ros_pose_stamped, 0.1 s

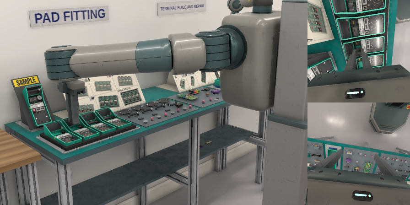R 437 -414 214, 0 0 -100, 0 100 0, 128. L 640 369 57, 0 0 -100, -100 2 0, 19. Base. Camera -617 1140 572, 69 -66 -30, -70 -72 -1
right_pose: {position: {x: 0.4373, y: -0.4137, z: 0.2145}, orientation: {x: 0.000, y: -1.000, z: -0.001, w: 0.001}}
right_gripper: {position: 0.1280}
left_pose: {position: {x: 0.6396, y: 0.3685, z: 0.0571}, orientation: {x: 0.699, y: -0.715, z: 0.001, w: 0.000}}
left_gripper: {position: 0.0194}
base: {forward: 0.0000, left: 0.0000, turn_left: 0.000}

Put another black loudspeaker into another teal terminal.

right_pose: {position: {x: 0.4375, y: -0.4136, z: 0.2144}, orientation: {x: 0.000, y: -1.000, z: -0.001, w: 0.000}}
left_pose: {position: {x: 0.6398, y: 0.3677, z: 0.0431}, orientation: {x: 0.699, y: -0.715, z: 0.001, w: 0.000}}
left_gripper: {position: 0.0155}
base: {forward: 0.0001, left: 0.0000, turn_left: 0.000}
